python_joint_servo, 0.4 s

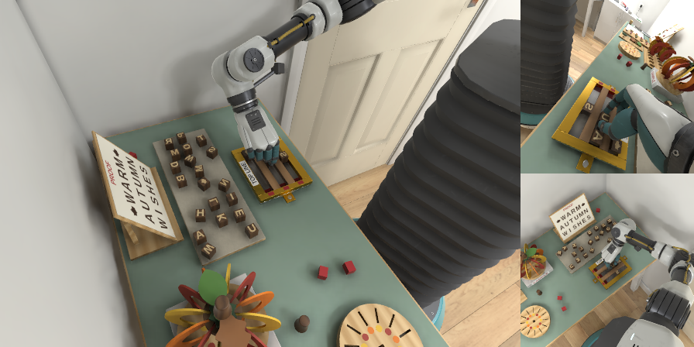R joints -7 48 87 89 -80 -76, 290 -391 32, -16 9 -98, 34 94 3, 6, tips 15 32 124, 15 62 125, 7 45 63, -10 42 56, -22 42 51. Torso joints 438. Base. Camera 707 -90 597, -50 -38 -78, -68 73 8
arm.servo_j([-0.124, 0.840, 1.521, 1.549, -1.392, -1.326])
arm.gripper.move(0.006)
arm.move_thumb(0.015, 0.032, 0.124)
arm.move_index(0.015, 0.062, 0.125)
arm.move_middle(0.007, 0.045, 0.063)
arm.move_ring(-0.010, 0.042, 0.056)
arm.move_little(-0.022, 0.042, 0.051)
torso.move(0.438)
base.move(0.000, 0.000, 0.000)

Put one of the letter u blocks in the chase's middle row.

arm.servo_j([-0.124, 0.837, 1.518, 1.547, -1.392, -1.327])
arm.gripper.move(0.013)
arm.move_thumb(0.016, 0.027, 0.124)
arm.move_index(0.015, 0.067, 0.125)
arm.move_ring(-0.011, 0.043, 0.056)
arm.move_little(-0.021, 0.041, 0.051)
